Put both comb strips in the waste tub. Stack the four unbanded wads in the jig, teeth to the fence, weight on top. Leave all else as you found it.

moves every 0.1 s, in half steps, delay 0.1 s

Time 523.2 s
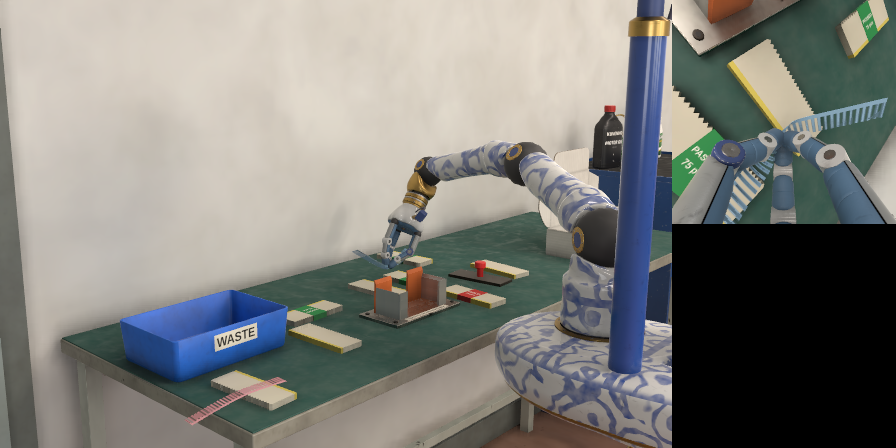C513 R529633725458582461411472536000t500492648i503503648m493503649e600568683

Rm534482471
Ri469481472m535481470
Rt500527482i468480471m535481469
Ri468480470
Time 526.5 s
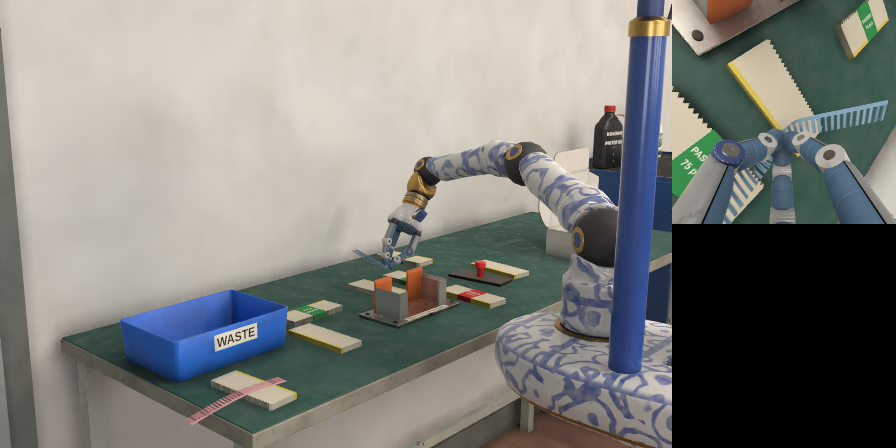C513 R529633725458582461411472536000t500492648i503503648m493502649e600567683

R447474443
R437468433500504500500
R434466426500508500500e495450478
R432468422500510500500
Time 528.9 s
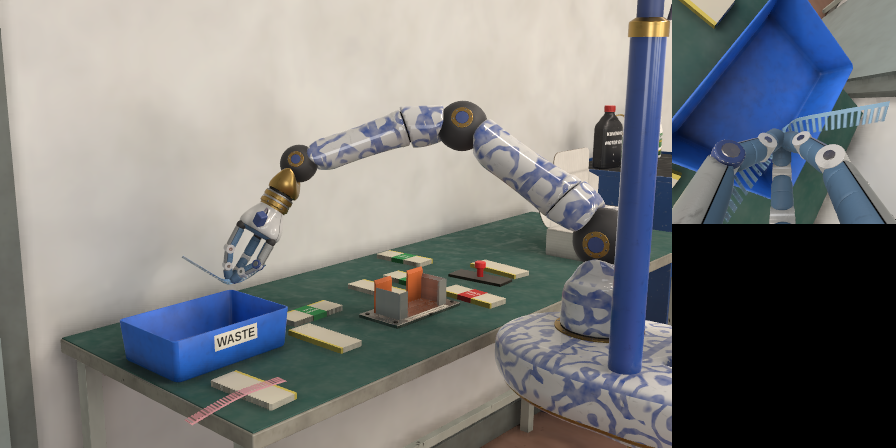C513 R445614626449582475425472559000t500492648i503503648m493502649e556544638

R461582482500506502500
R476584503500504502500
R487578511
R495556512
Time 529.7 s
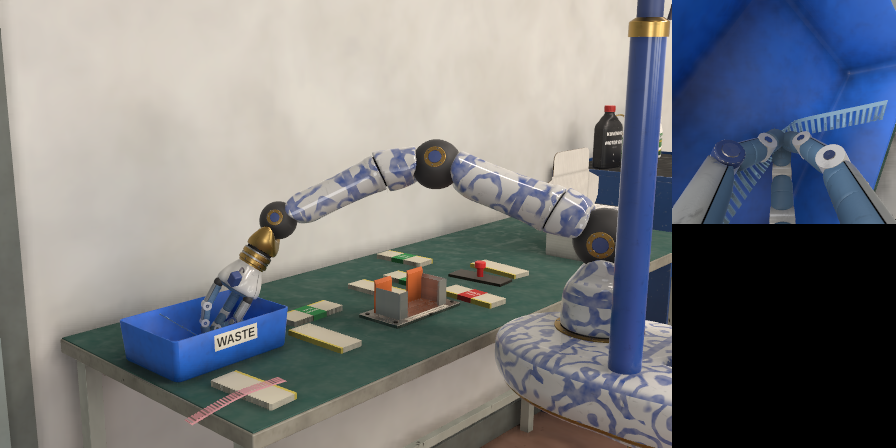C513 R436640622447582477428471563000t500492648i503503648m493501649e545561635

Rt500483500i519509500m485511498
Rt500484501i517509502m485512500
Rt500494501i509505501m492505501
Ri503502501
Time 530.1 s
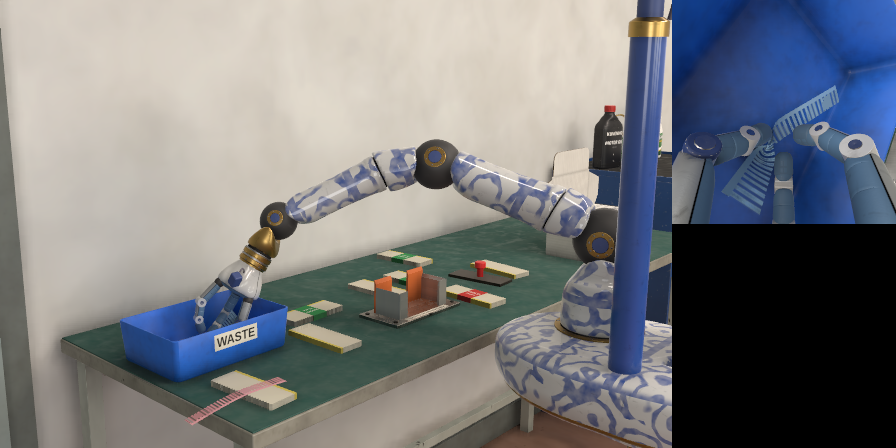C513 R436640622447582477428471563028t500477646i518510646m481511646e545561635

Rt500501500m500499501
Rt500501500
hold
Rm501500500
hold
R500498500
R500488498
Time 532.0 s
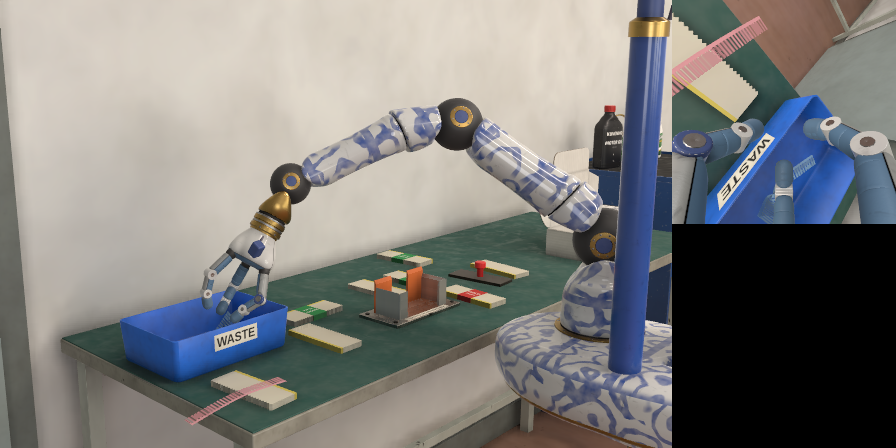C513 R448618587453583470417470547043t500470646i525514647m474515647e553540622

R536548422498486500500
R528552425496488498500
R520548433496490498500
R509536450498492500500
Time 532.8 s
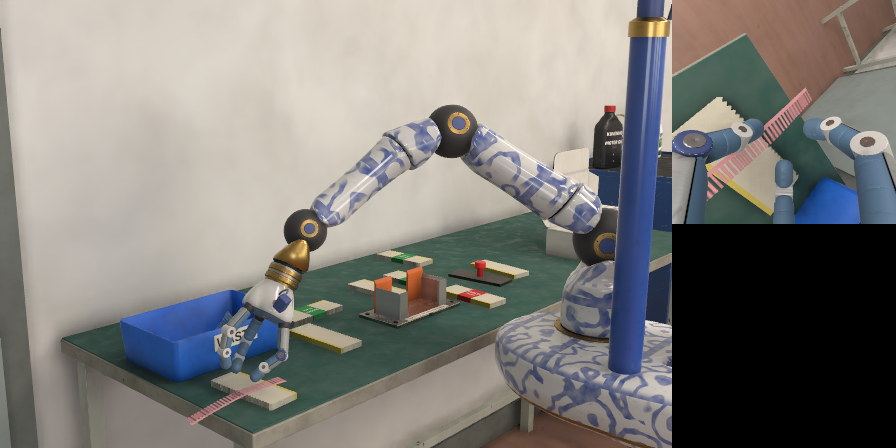C513 R457634562458582462411471537043t500470646i525514647m474515647e549543614

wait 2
R496506496
R490514491
R481524485
R477532481
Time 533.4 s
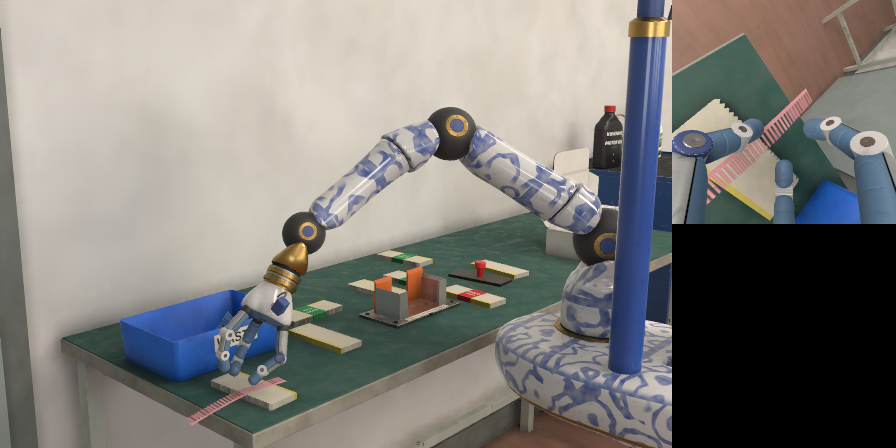C513 R456636561458582462411471537043t500470646i525514647m474515647e548545614

R481530483
R488526491
R494520496
R496516498
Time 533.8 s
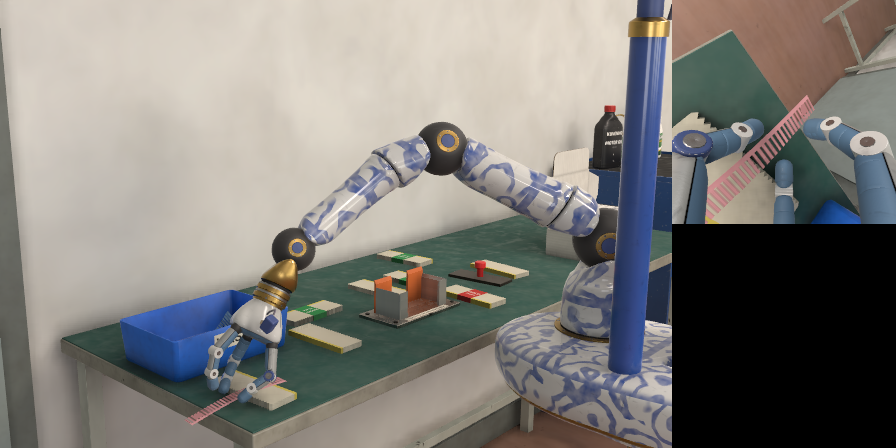C513 R452642558458582462411471537043t500470646i525514647m474515647e544551611

R498510498
R500508500
Rt500504500i495497499m503496500
Ri495497500
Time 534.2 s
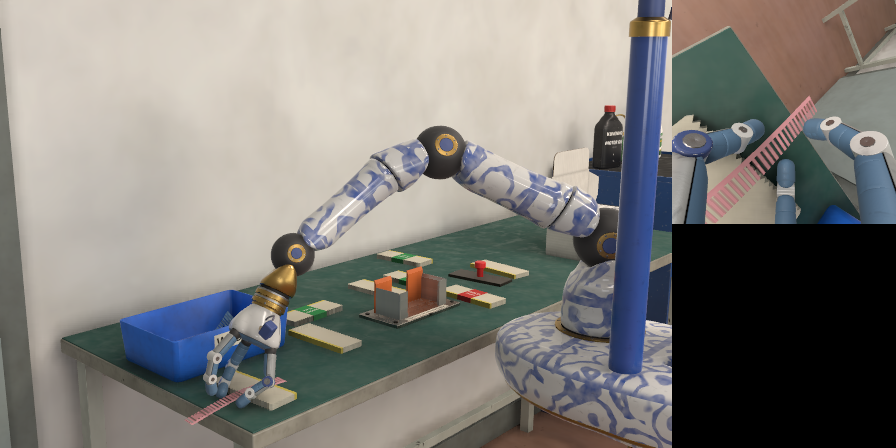C513 R452643558457582462411471536042t500471646i525514647m476516646e543552610

Ri495497500
Rt500503501i496498500m503496500
Rt500503501i495497500
Rt500504501i495497500m503497501
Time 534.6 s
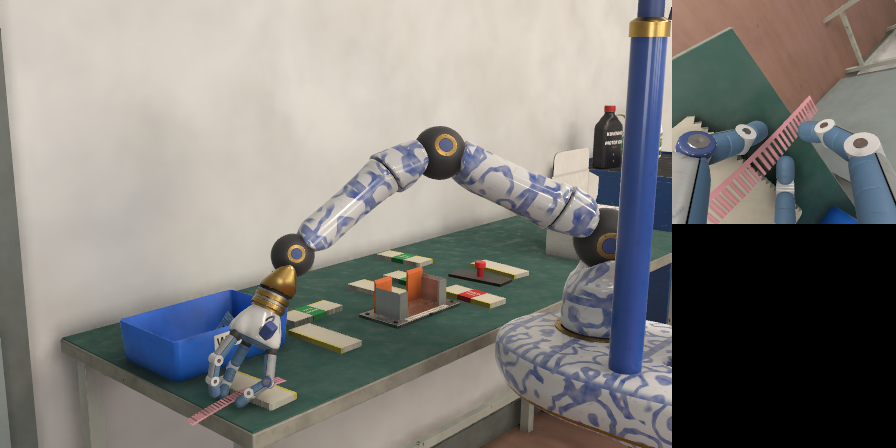C513 R452644558458582461411472536032t500475646i520511647m480513646e543552610

Rt500505500i495497500m503497500
Rt500505500i495497500m504497500
Rt500505500i495497500m505497500
Rt500505500i495497500m505497500
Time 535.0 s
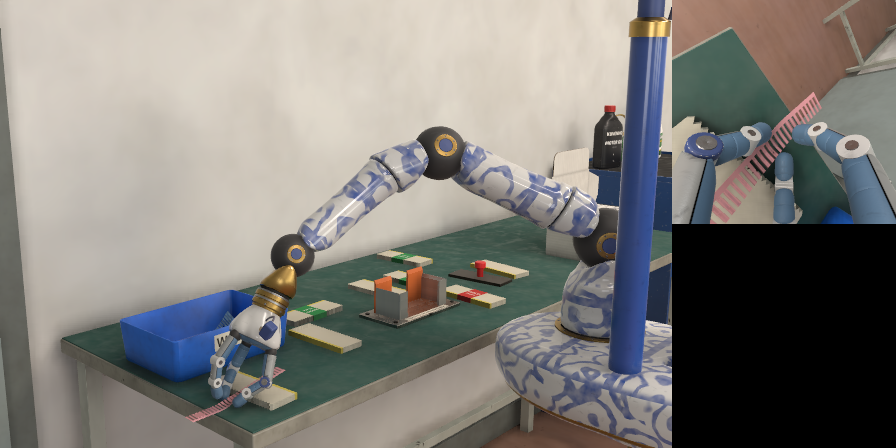C513 R452644558458582461411472537022t500479647i515508647m483510647e543552610

Rt500505500i495497500m505497500
Rt500505500i495497500m506496500
Rt500505500i495497500
Rt500506500i495497499m506496499
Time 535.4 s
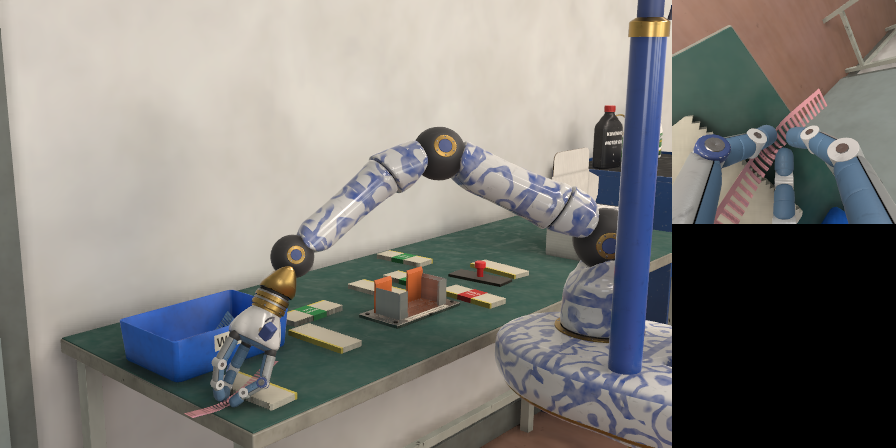C513 R452644558458582461411472537011t500484647i509505647m488507647e543553610

Rt500506500i494497500m506496499
Rt500506500i495497500m506496499
Rt500506499i495497499m506496499
Rt500507499m507496498
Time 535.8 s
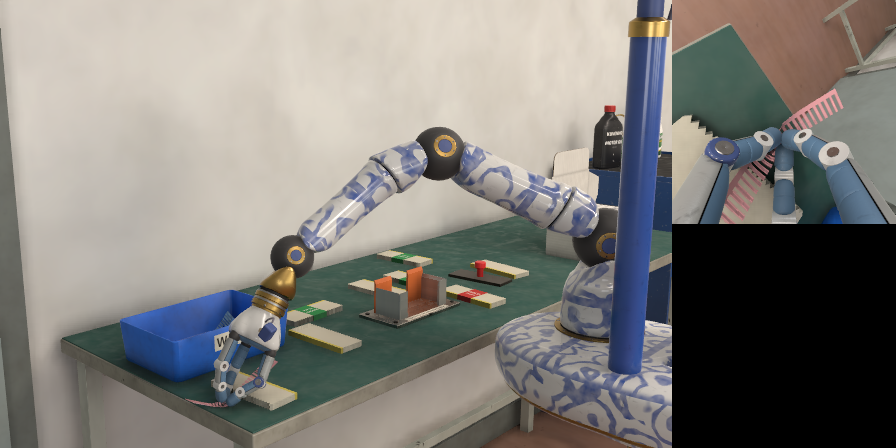C513 R452644558458582462411471537001t500490648i505503648m492505648e543553610

Rt500508499m508495498
Rt500508499
Rt500507496i491495495m509495495
Rt500515492i482489489m518489488
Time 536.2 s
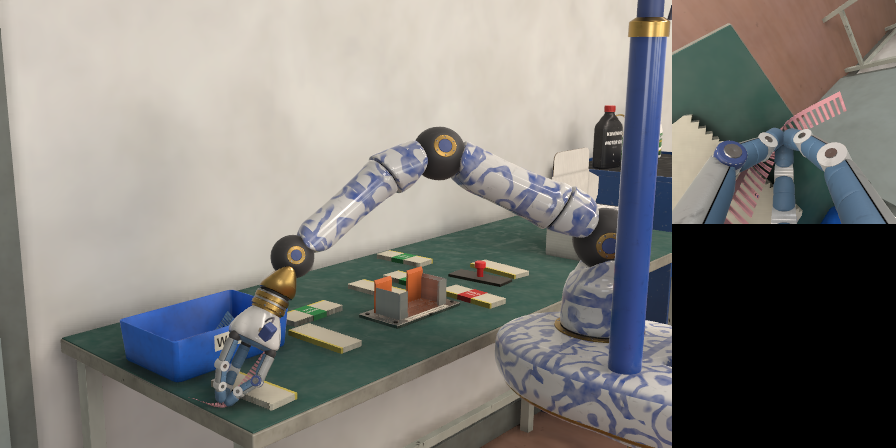C513 R452644558457582462411471537000t500492649i506503649m493504650e543552610

Rt500517490i479487486m522488485
Rm521488486
hold
Rt500517491i479487485m522488485
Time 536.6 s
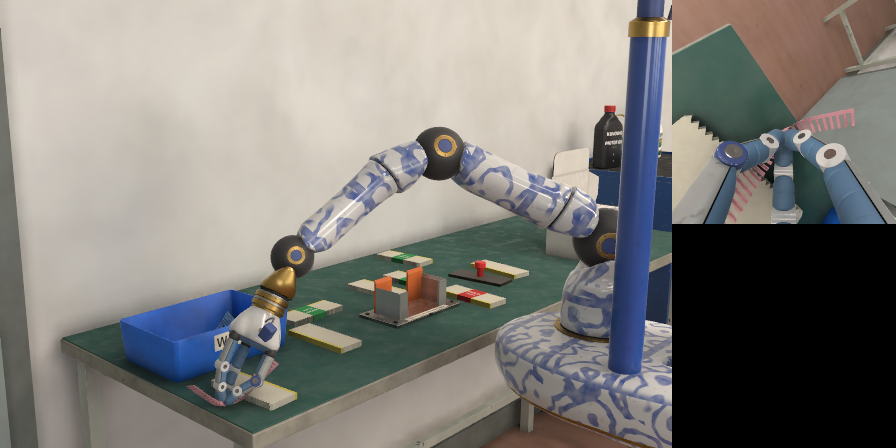C513 R452644558458582462411471537000t500494648i505503649m494503649e543553610

Rt500517490i478487484
Rt500518490m523487484
Ri477486483m524487483
R500492500t500519489i476485482
R500480500m525486482
R500466500t500519488i475485481m526486481e508486508
R500450500t500520488i474484480m526485480
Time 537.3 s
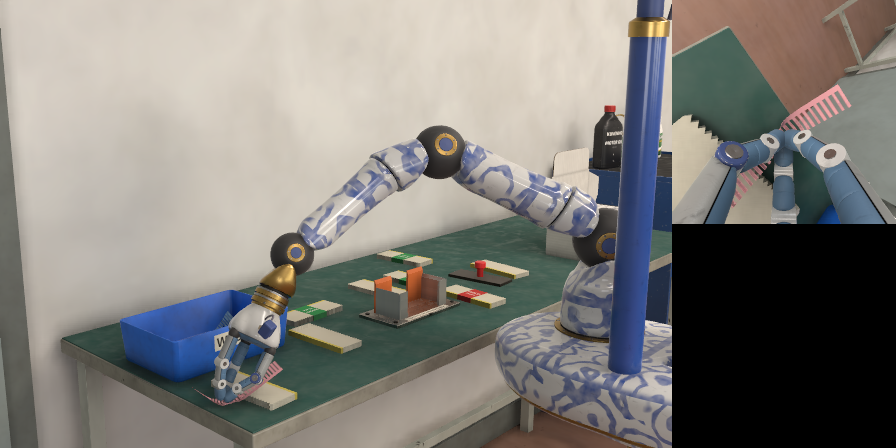C513 R452642558457582462412471537000t500494648i505504649m494503649e544551610

R500448500t500521486i473483478m528484478
R502458500t500524485i470482475m531483475
R500474500t500526482i468480471m533481471
Rt500501499i499498498m502499498
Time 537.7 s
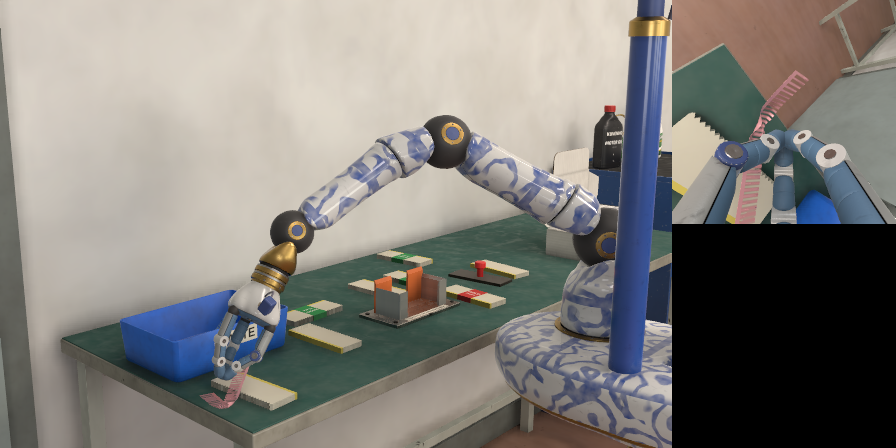C513 R452633558457582462412471537000t500495648i504504649m494503649e546547611

R500498500
hold
Rt500506497i493495495m508496495
Rt500509495i490493493m511494493
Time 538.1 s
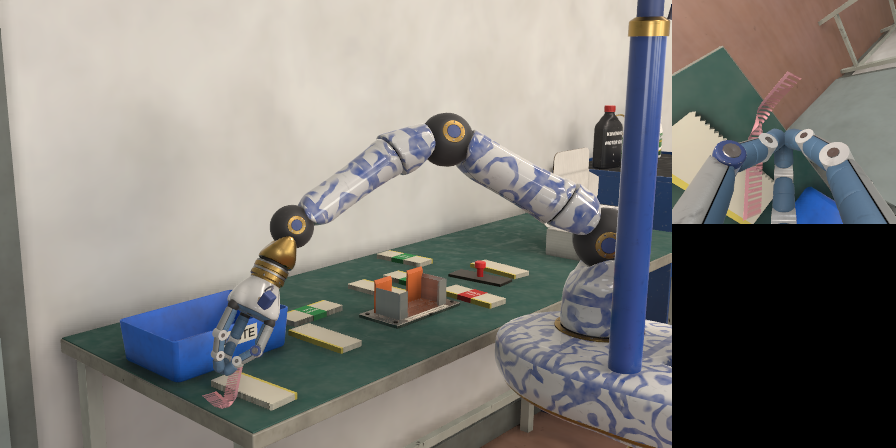C513 R452631558458582462411471537000t500493648i506504649m492504649e546546611

Rt500507497i493495495m509495495
Rt500505498i495496497m506497497
Rm506496497
Rt500504498i495497497m506497497
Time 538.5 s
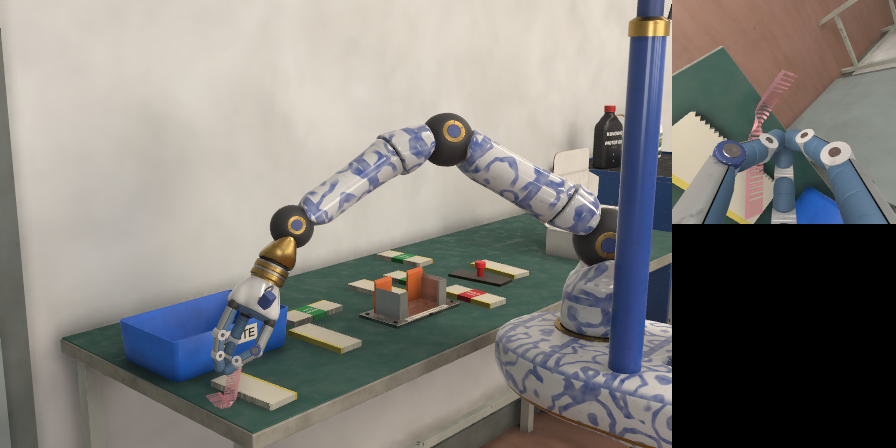C513 R452631558458582462411471537000t500494648i506504648m493504648e546546611

Ri495497497m506497497
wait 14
Rt500503498
hold
hold
Rt500504498m507496496
Ri494496497
Rt500505498
Ri494496496
hold
Rt500504497i495497496m506497496
hold
Ri494496497m507496496
Ri494497497
R502500498500504500500t500497499i501500498m500500498
R502500492502508502500t500485500i512507499m489507499
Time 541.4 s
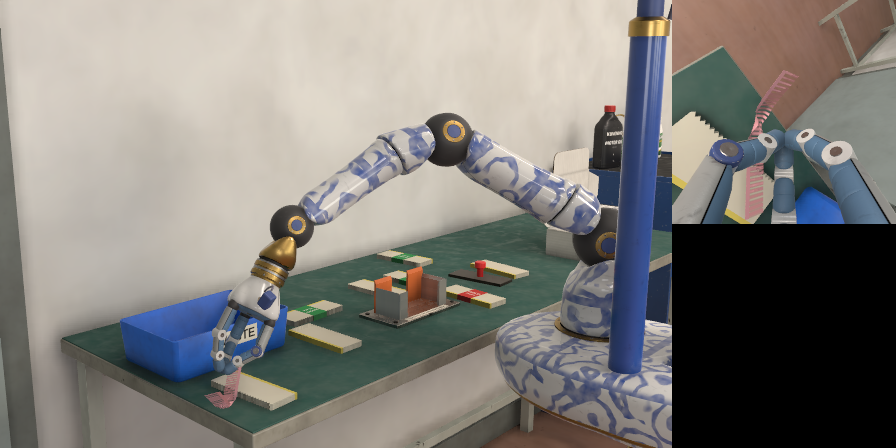C513 R452631558457582462412471537000t500493647i506505647m493504648e546546611

R507500484506516504500t500477500i520511499m481512499
R511502479508526504500t500479500i519511500m481511500
R511502475508532506500t500488500m487507500
R511502473510536507500t500496500
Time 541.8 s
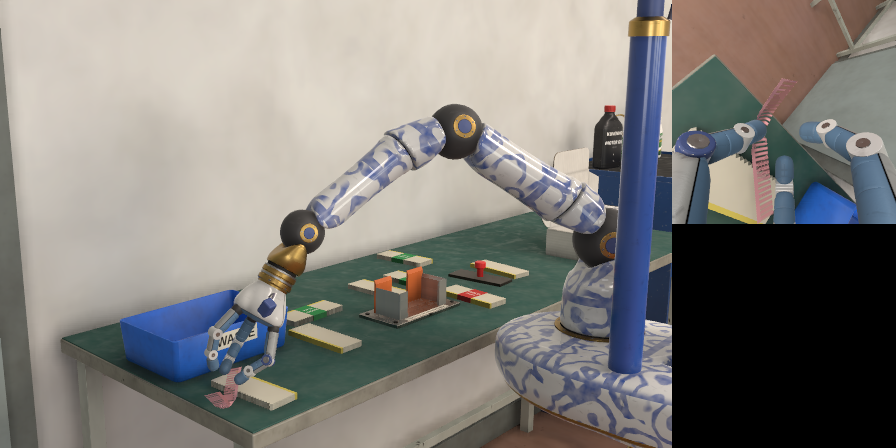C513 R453632555452582470417468546035t500473647i521513646m479513647e549542603

R512502471510538507500i502501500m498501500
R514500471510538509500
R511500473510538509500t500501500i499499500m501500500
R511500473512538507500
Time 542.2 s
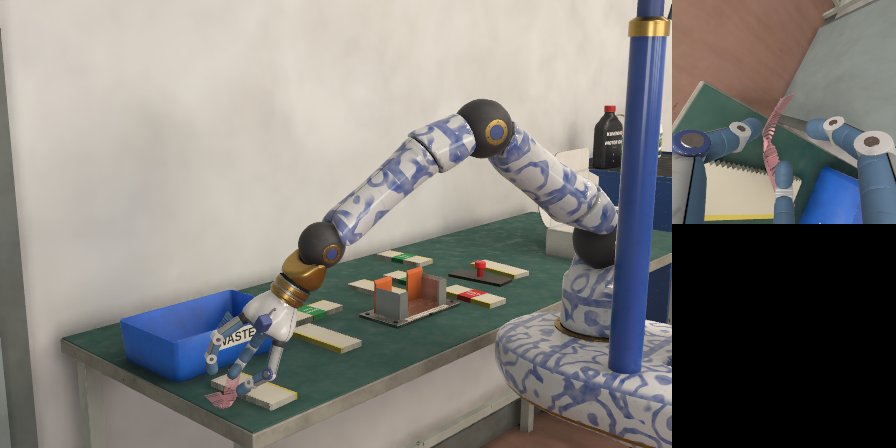C513 R455632550441580491436460566046t500469647i527516646m473515647e556538579

R509502472512534507500
R509500474510530507500
R507500482506522506500
R505500490504514504500
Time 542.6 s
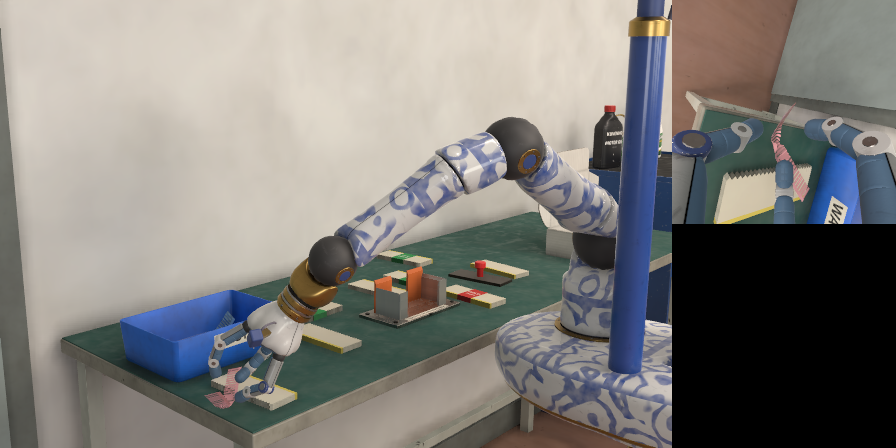C513 R456632545438578509453454575044t500470647i526515646m474515647e564544558

R502502496504508502500
hold
hold
hold
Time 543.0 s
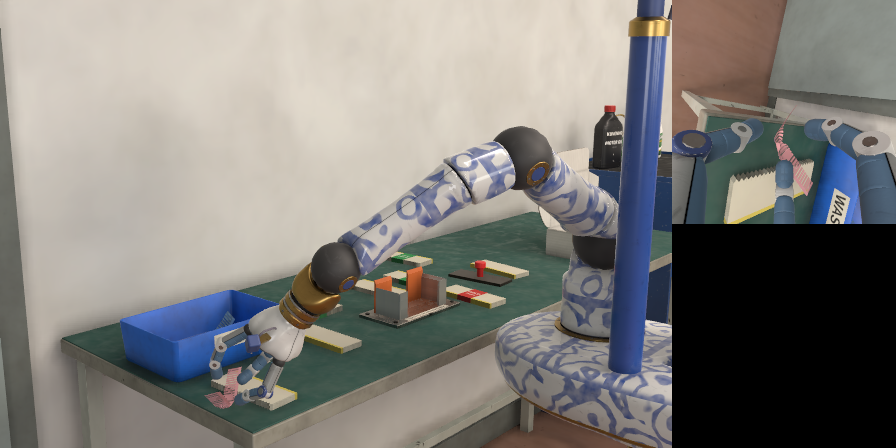C513 R457632544437576515459451577044t500470647i526515646m474515647e566547553

R494506504
R486516505
R478526507
R474530509
R478524505
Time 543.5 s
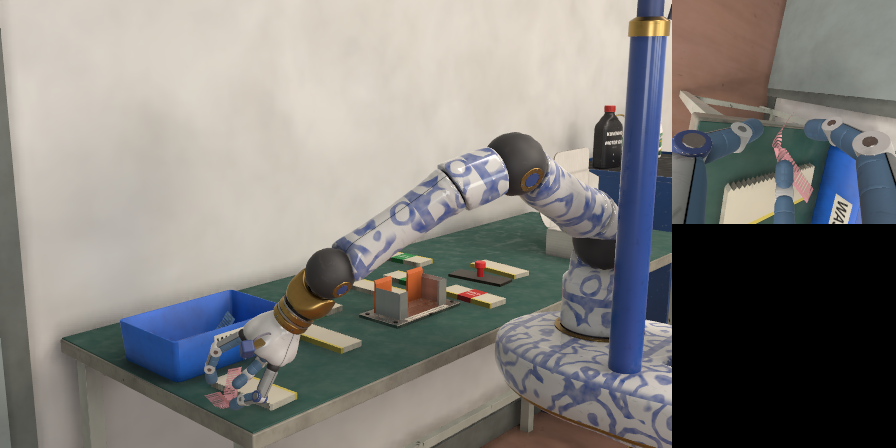C513 R454636545437576515459451577044t500470647i526515646m474515647e564550553

R486518503
R494508502
R498502502
hold
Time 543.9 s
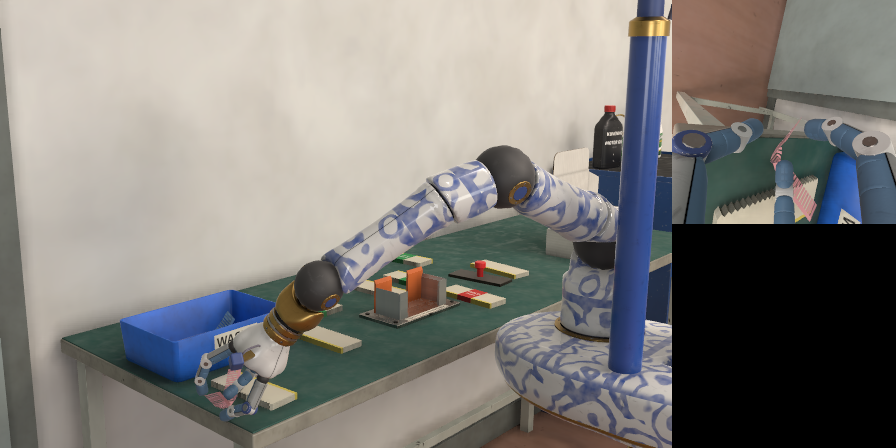C513 R451640546437576515459451577044t500470647i526515646m474515647e560555554

Rt500503500i499499500m502498500
Rt500505500i497498500m504497500
hold
Rt500505500i497498500m504497500
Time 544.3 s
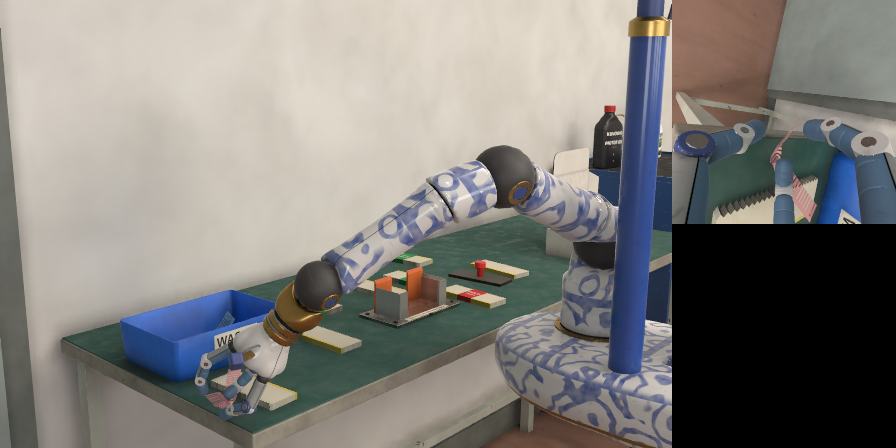C513 R451640546437576515459451577038t500473647i524514646m476514647e560555554

Rt500505500i497498500m504498500
Rt500505500i497498500m504498500
Rt500505500i497498500m504498500
Rt500505500i497498500m504497500
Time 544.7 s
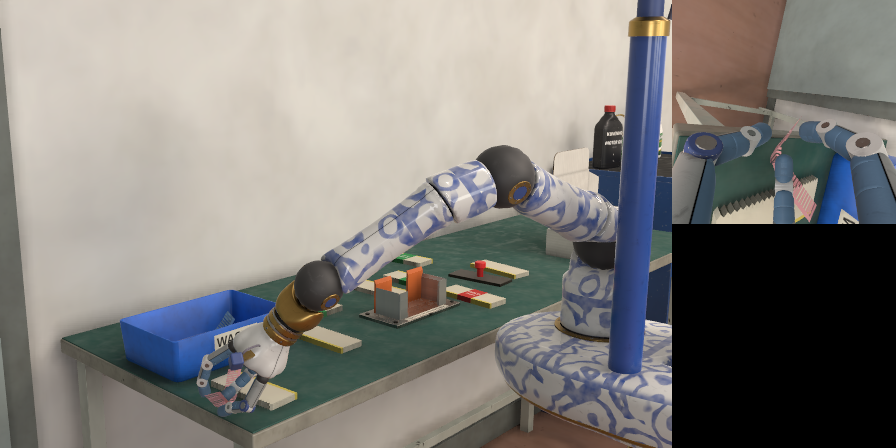C513 R451640546437576515459451577029t500479646i521512646m481511647e560555554

Rt500505500i497498500m504497500
Rt500505500i497498500m504497500
Rt500505500i496498500m505498500
Rt500505500m505498500
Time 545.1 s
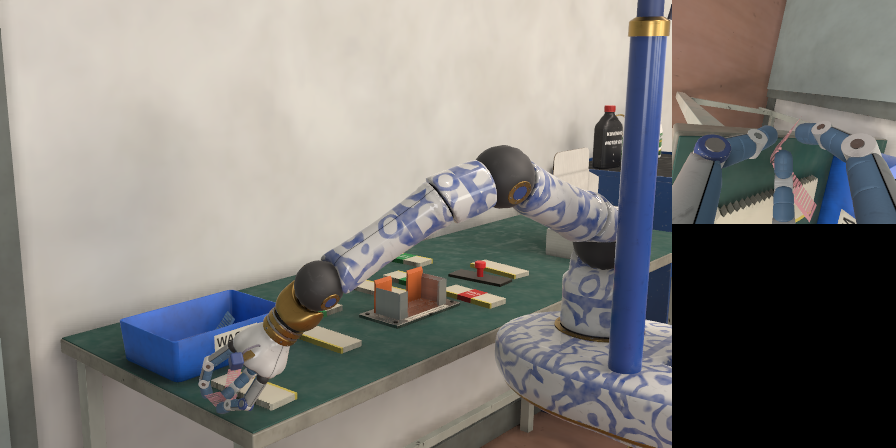C513 R451640546437576515459451577018t500485647i517510646m485508647e560555554

Rt500505500i496498500m505498500
Rt500505500i496498500m505497500
Rt500505500i496498500m505497500
Rt500505500i496498500m505497500
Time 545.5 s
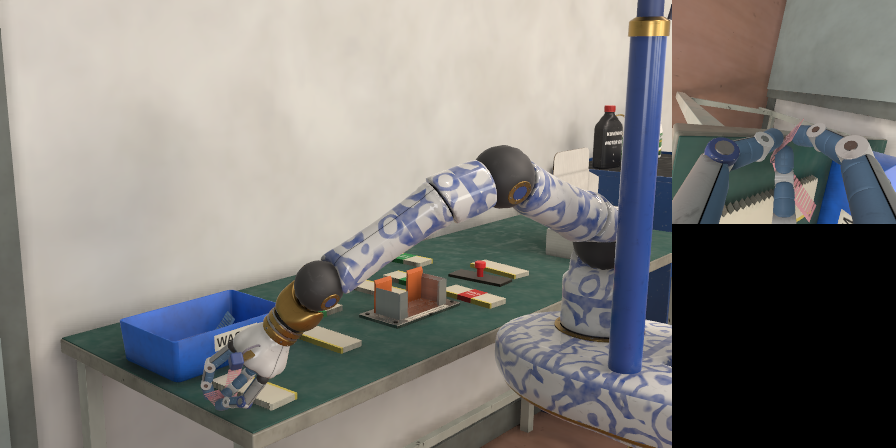C513 R451640546437576515459451577007t500491647i513508646m491506647e560555554

Rt500505500i496498500m505497499
Rt500506500i496497500m506496499
Rt500507499i496497500m507496499
Rt500504499i495497500m503497499
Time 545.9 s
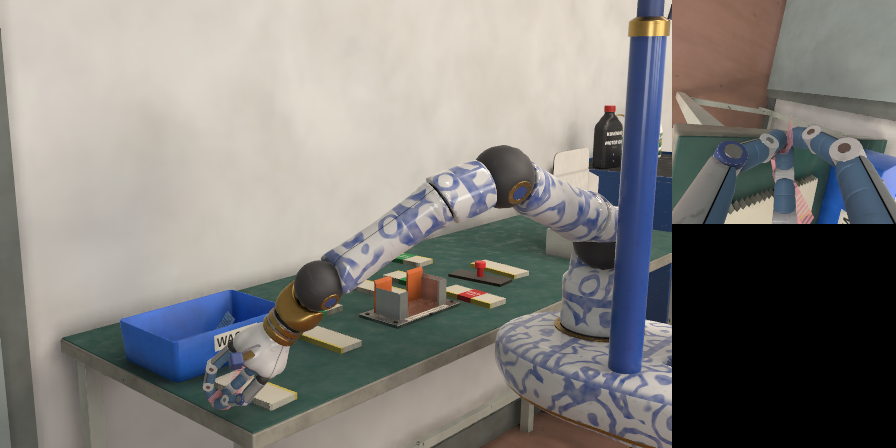C513 R451640546437576515459451577002t500494648i510506647m492505648e560555554

Rt500503498i494496499m503497497
Ri493496499
Rt500503498i495497499
Rt500514493i486492491m516489490
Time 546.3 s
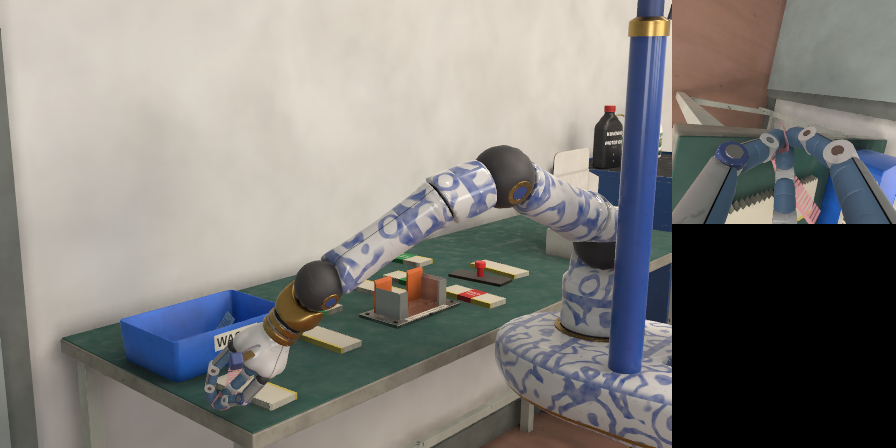C513 R451640546437576515459451577001t500493649i508505649m492505648e560555554

Rt500523486i475485480m527483480
Rt500530480i468481470m534479470
Rt500529480
hold
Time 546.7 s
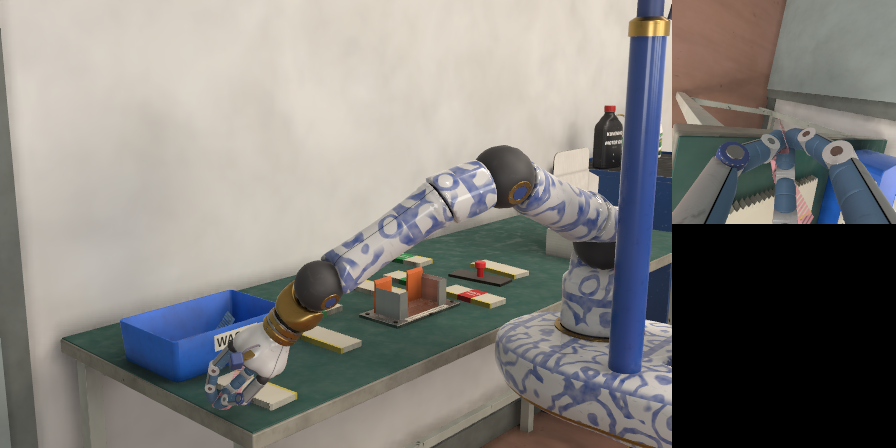C513 R451640546437576515459451577000t500495648i507505648m494506648e560555554

hold
hold
hold
hold
hold
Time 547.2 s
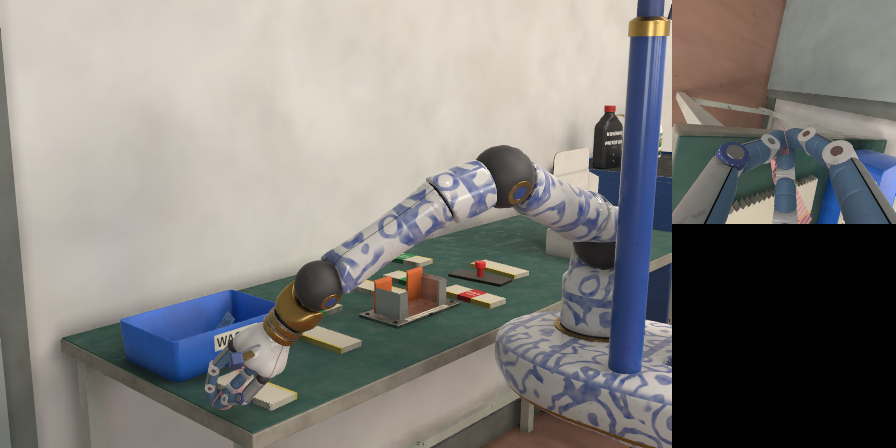C513 R451640546437576515459451577000t500495648i508505648m494506648e560555554

hold
hold
hold
hold
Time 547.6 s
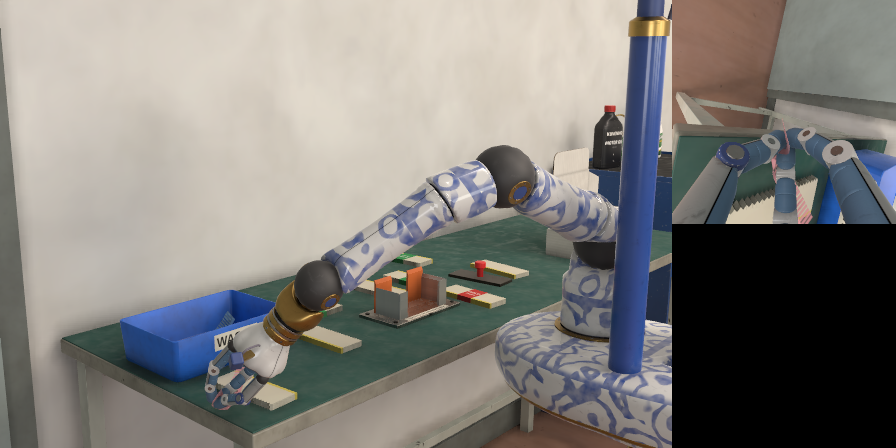C513 R451640546437576515459451577000t500495648i508505648m494506648e560555554

hold
hold
hold
hold
hold
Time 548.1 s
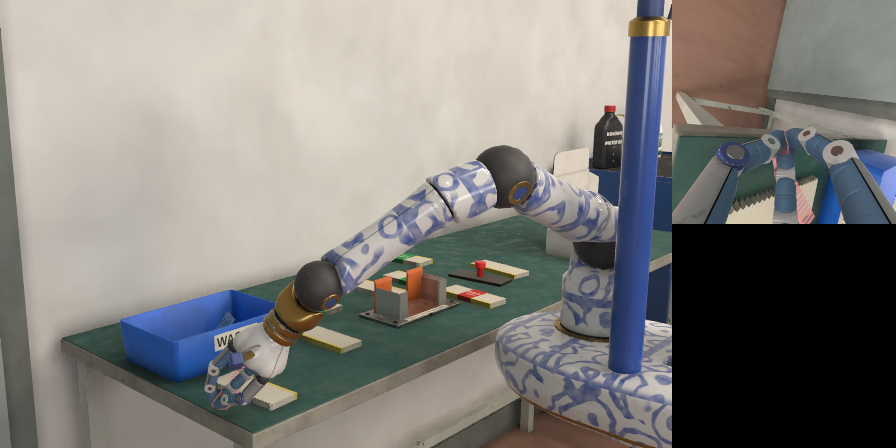C513 R451640546437576515459451577000t500495648i508505648m494506648e560555554

hold
hold
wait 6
R502490504
R504480508
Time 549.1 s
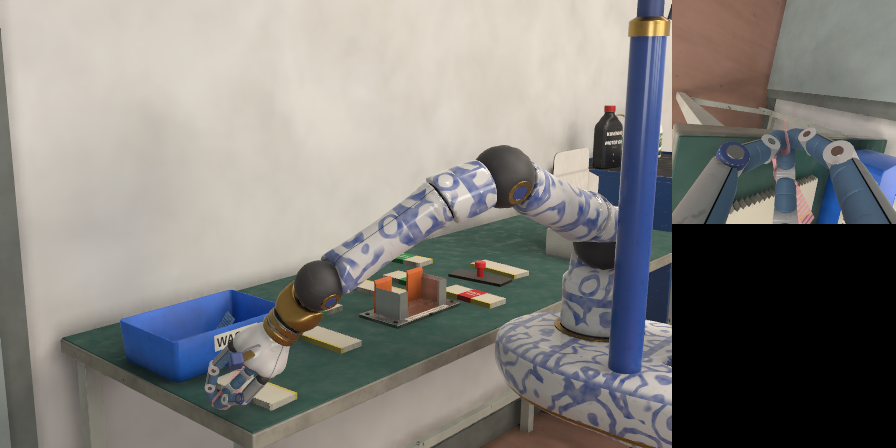C513 R451640546437576515459451577000t500495648i507505648m494506648e560555554

R507466514
R511456519
R511450521
R511452521
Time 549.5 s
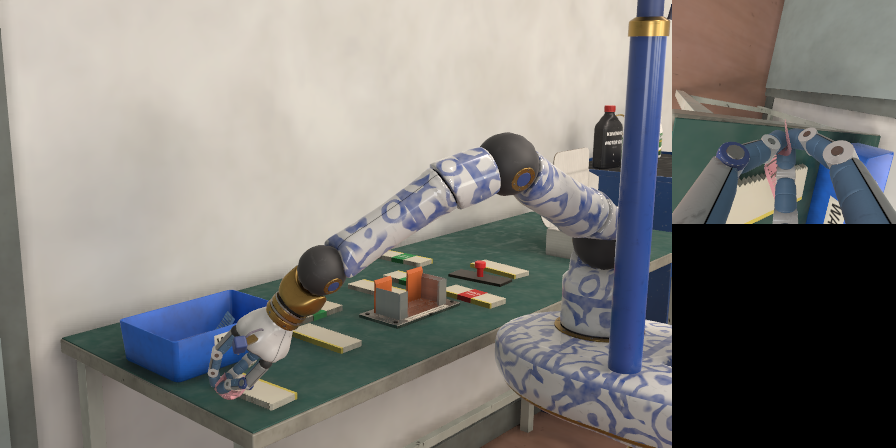C513 R452633548437576515459451577000t500495648i507505648m494506648e562549556

R507462516
R505472510
R504486506
hold
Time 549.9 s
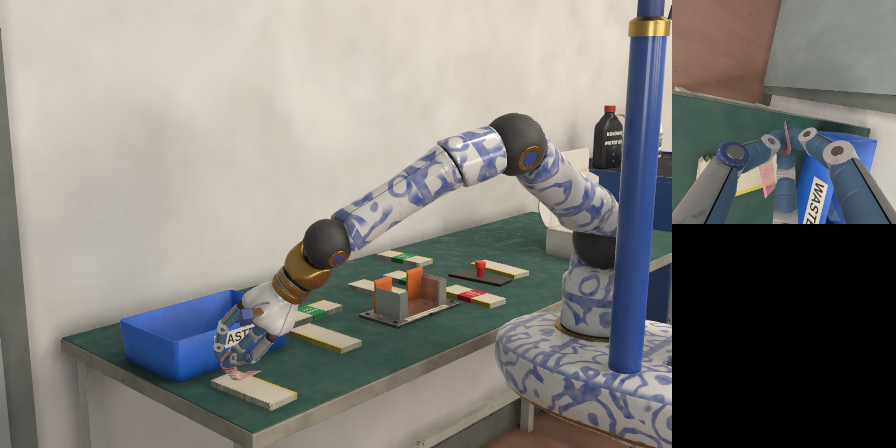C513 R454625552437576515459451577000t500495648i507505648m494506648e565542559

hold
hold
hold
hold
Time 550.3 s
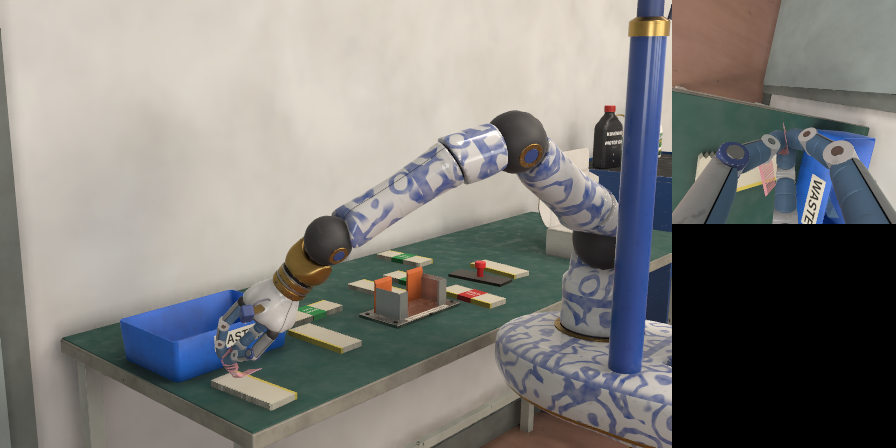C513 R454624552437576515459451577000t500495648i507505648m494506648e566542559

hold
hold
hold
hold
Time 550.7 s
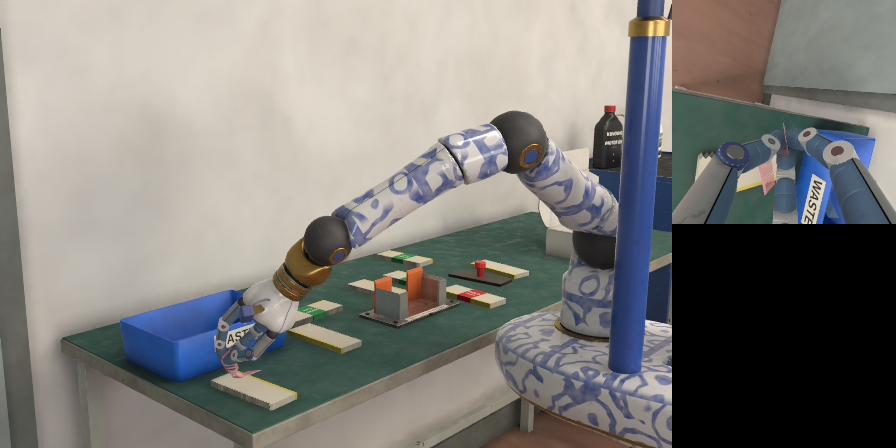C513 R454624552437576515459451577000t500495648i507505648m494506648e565542559

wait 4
R500498502
R498488506
R497474514500502500500
R495452526500506500500
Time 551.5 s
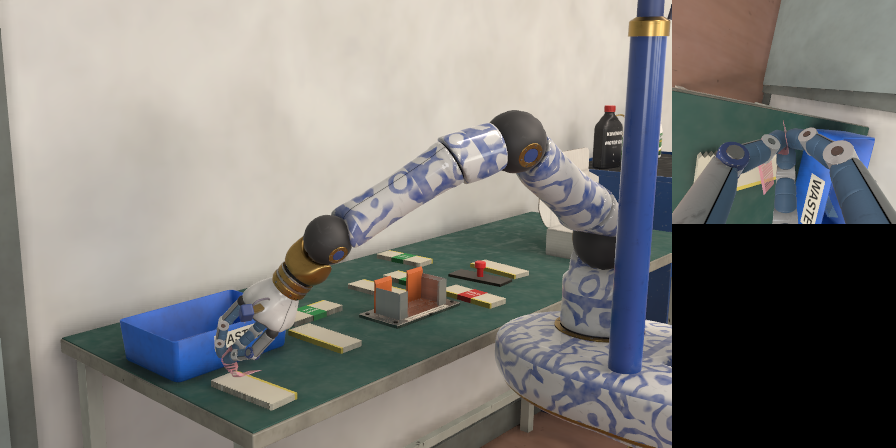C513 R454623553437576515459451577000t500495648i507505648m494506648e565541560

R488434539500510500500
R477428555500514500500
R466430566500516500500
R454444574500514500500
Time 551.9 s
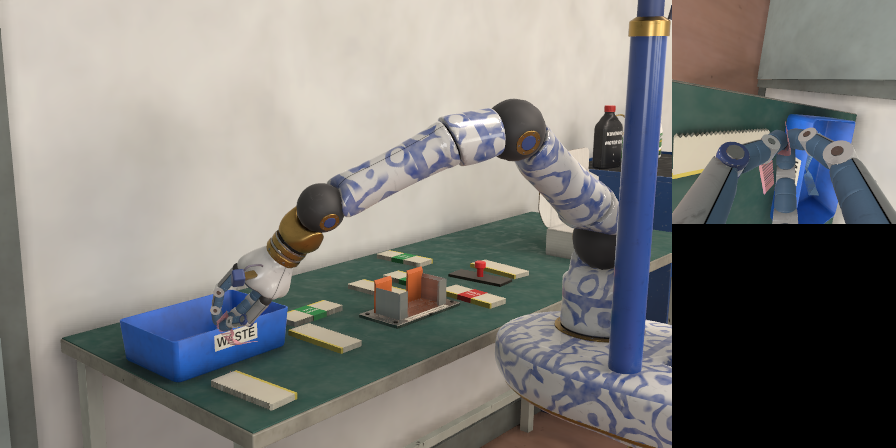C513 R452613559438576518463451579000t500495648i507505648m494506648e566537565

R444460577500514500500
R438484581500514500500
R438504581500512500500
R440520583500512500500
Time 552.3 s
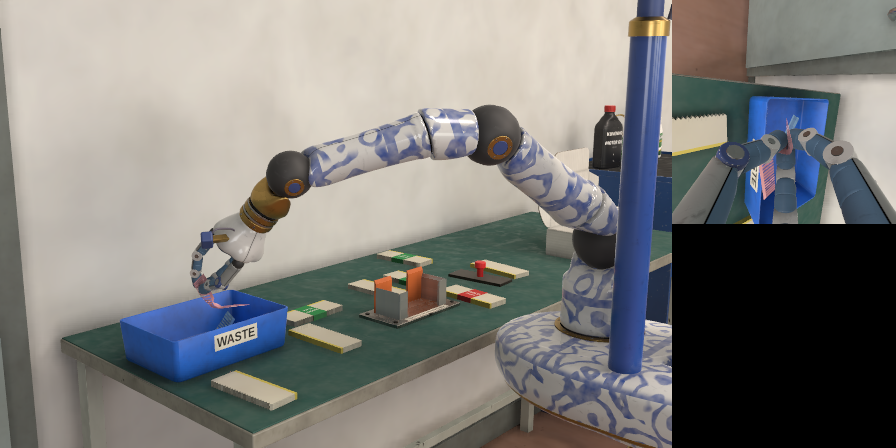C513 R440602578441577526473452583000t500495648i507505648m494506648e557542573

R442534581500512502500
R448548579500512502500
R456556578500512502500
R468560576500510502500
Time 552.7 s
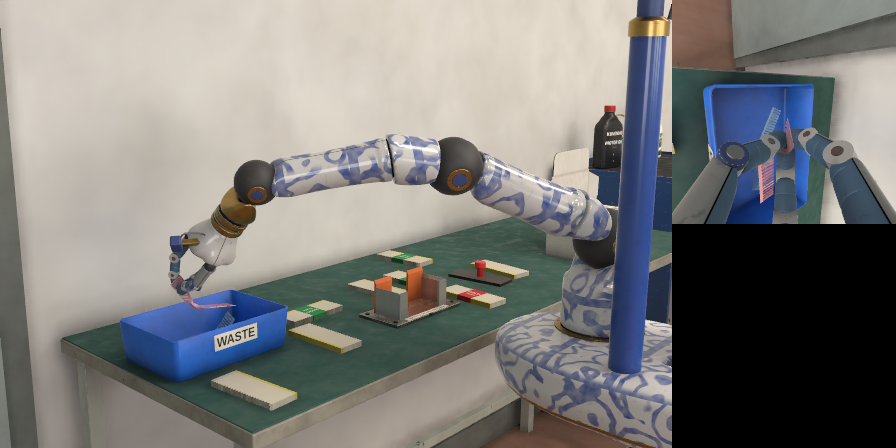C513 R428609595444577531481452586000t500495648i507505648m494506648e544556582

R476564571500510502500
R487560555
R494556536502504500500
R499552516
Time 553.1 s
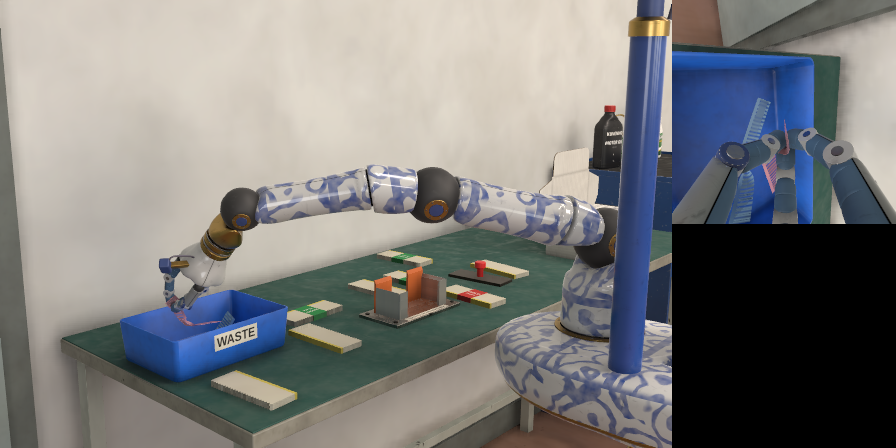C513 R423623610446577534487452587000t500495648i507505648m494506648e538568590

R500552504
R500544500
R502532500t500528480i469481472
R500516498t500518487i478486481m523484480
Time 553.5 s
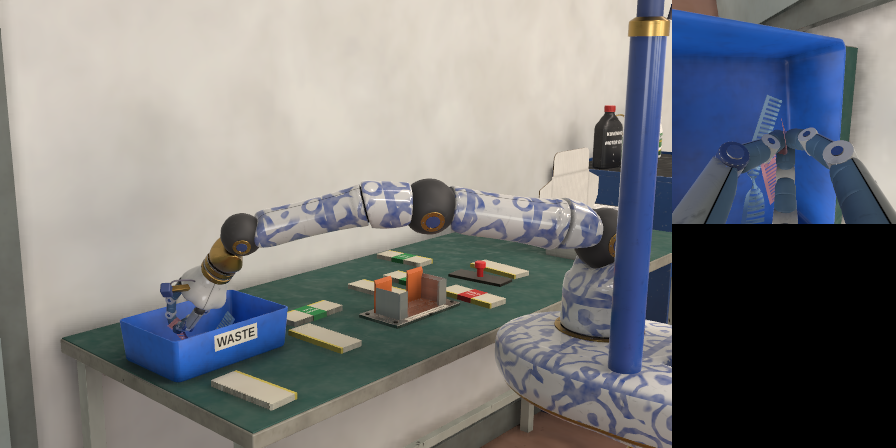C513 R423634613447577536488451586000t500495648i507505648m494506648e537573590

R500506498t500498495i497497493m503496493
Rt500484499i511506499m488505499
Rt500482500i513508500m485507500
Rt500482501i515509502m484509502
